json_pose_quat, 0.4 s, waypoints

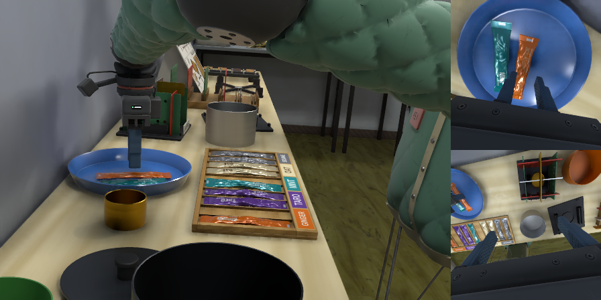R 614 -293 309, 0 0 -100, 0 -100 0, 110. L 689 -4 38, 0 0 -100, 17 -99 0, 33. Camera 579 915 328, -6 -96 -28, -100 4 6
{"right": {"position": [0.614, -0.293, 0.309], "rotation": [0.000, -1.000, 0.000, 0.001], "gripper": 0.110}, "left": {"position": [0.689, -0.004, 0.038], "rotation": [0.000, 0.996, 0.086, -0.001], "gripper": 0.033}}

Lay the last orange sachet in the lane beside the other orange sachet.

{"right": {"position": [0.614, -0.293, 0.310]}, "left": {"position": [0.690, -0.005, 0.020], "rotation": [0.001, 0.996, 0.086, 0.000]}}
